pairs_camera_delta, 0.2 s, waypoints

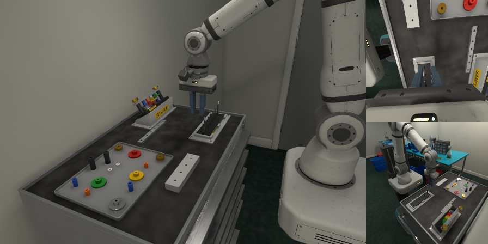R 48 -37 824, 2 89 46, -91 -17 38, 20. Base. Camera 457, -2 -89 -46

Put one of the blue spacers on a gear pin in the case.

position x=-32 y=+29 z=-35 rotation rx=-0.2 ry=-0.1 rz=+0.2 | base forward=+0 left=+0 turn_left=+0.0
